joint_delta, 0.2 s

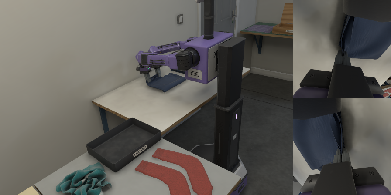R joints 77 11 92 51 -53 -111 -14, 572 -71 45, -25 4 -97, 97 1 -25, 7. L joints 85 8 76 49 -42 -103 -17, 572 62 46, -24 -1 -97, -97 -1 24, 6. Torso joints 750. Base. Camera -802 1428 900, 64 -62 -46, -73 -68 -10

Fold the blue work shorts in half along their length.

R498489499478495505486497 L492485500469499500484498 B500500500
